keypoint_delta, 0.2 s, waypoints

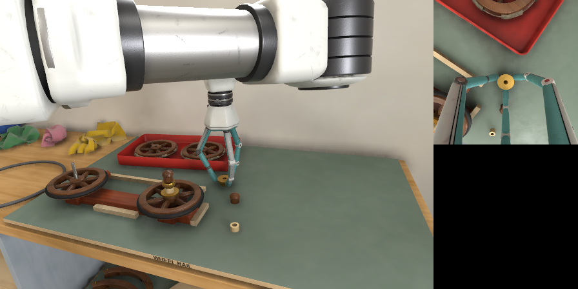R 0 379 686, 0 100 0, 98 0 -21, 37, tips 0 -26 200, 22 13 200, -21 12 199. Base. Camera 415, -2 38 92, 100 6 0

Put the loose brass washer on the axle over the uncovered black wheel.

R500500500505501499496501501t500504499i496498499m502499500 B500500500
